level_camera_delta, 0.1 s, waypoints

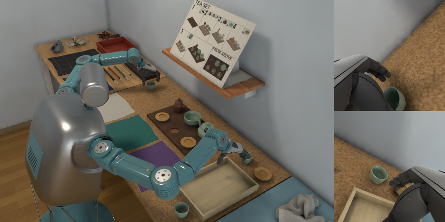R 296 1011 1025, -2 99 14, 96 -2 27, 96, tips 15 -11 123, 22 105 125, 4 105 125. L -89 1023 1720, -1 100 0, -87 -1 -49, 85, tips 15 3 124, 21 -97 125, 4 -97 125. Base. Camera 1098, 1 59 81, 100 -1 0

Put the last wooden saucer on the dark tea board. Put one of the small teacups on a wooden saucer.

R556502474505529500500t500499500i500501500m500501500 L499501528500494500499t500499500i500500500m500500500 B500500500
